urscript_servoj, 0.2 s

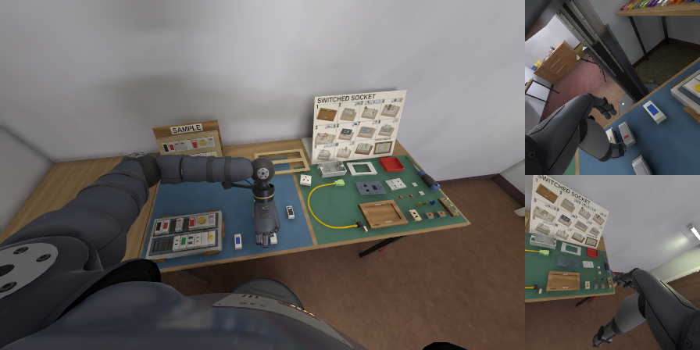R joints 88 112 -69 129 -97 74 -146, 360 -470 351, 0 0 -100, 97 -25 0, 96, tips 15 -12 123, 21 106 124, 4 106 125, -13 107 122, -28 104 102. L joints 59 31 -86 106 99 -84 -89, 317 67 75, 0 0 -100, 94 33 0, 54, tips 15 -12 125, 24 -81 126, 7 -81 126, -10 -40 66, -21 -39 60. Torso joints 752. Base. Camera 122 17 655, 59 14 -80, 23 -97 0
servoj([1.5395, 1.9483, -1.1980, 2.2503, -1.6940, 1.2832, -2.5538]) # right
rq_move(0) # right
set_thumb([0.015, -0.012, 0.123]) # right
set_index([0.021, 0.106, 0.124]) # right
set_middle([0.004, 0.106, 0.125]) # right
set_ring([-0.013, 0.107, 0.122]) # right
set_little([-0.028, 0.104, 0.102]) # right
servoj([1.0365, 0.5469, -1.5039, 1.8467, 1.7200, -1.4668, -1.5620]) # left
rq_move(112) # left
set_thumb([0.015, -0.012, 0.125]) # left
set_index([0.024, -0.081, 0.126]) # left
set_middle([0.007, -0.081, 0.126]) # left
set_ring([-0.010, -0.040, 0.066]) # left
set_little([-0.021, -0.039, 0.060]) # left
set_torso([0.752])
set_base([0.000, 0.000, 0.0000])

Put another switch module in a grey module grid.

servoj([1.5395, 1.9474, -1.1973, 2.2506, -1.6943, 1.2843, -2.5527]) # right
servoj([1.0056, 0.5403, -1.5186, 1.8109, 1.6902, -1.4478, -1.5965]) # left
rq_move(111) # left
set_thumb([0.015, -0.013, 0.125]) # left
set_base([0.000, 0.000, -0.0005])
